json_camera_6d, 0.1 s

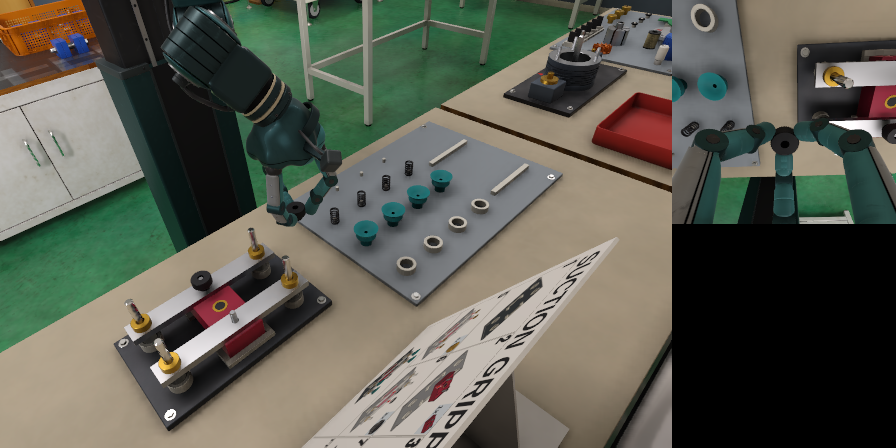R -57 -23 613, 6 75 66, -98 17 -10, 22, tips 0 -19 152, 17 10 151, -17 10 151. Base. Camera 1350, -6 -75 -66
{"arm": {"position": [-0.057, -0.023, 0.613], "rotation": [0.184, 0.640, -0.746, -0.981, 0.168, -0.099], "gripper": 0.022, "thumb": [0.000, -0.019, 0.152], "index": [0.017, 0.010, 0.151], "middle": [-0.017, 0.010, 0.151]}, "base": [0.000, 0.000, 0.000]}

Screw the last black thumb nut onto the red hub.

{"arm": {"position": [-0.082, 0.001, 0.573], "rotation": [0.190, 0.638, -0.746, -0.980, 0.166, -0.108], "gripper": 0.008, "thumb": [0.000, -0.010, 0.148], "index": [0.005, 0.003, 0.145], "middle": [-0.005, 0.002, 0.145]}, "base": [0.000, 0.000, 0.000]}
